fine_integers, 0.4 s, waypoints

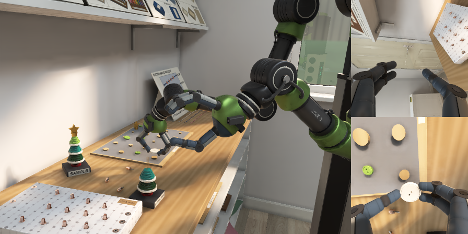R 576 -120 840, 0 0 -100, -94 33 0, 31, tips 0 -24 129, 12 24 130, -12 24 130. L 507 337 1093, 96 26 -13, -13 -3 -99, 53, tips 0 35 145, 12 -35 146, -12 -35 146. Base. Camera 512 907 1265, -1 -96 -26, -100 0 4
57643,-11956,83974,-18199,25591,-39,3083,0,-2410,12857,1152,2406,13032,-1152,2361,13040,50662,33666,109267,-14277,10946,-9588,5304,0,3543,14531,1152,-3471,14640,-1152,-3471,14640,0,0,0

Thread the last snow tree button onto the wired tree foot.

57642,-1956,88974,-20754,23596,-65,1678,0,-1765,12565,1152,1737,12754,-1151,1710,12829,50671,33706,109248,-14360,11028,-9607,5326,0,3575,14530,1152,-3434,14619,-1151,-3434,14619,-68,25,9
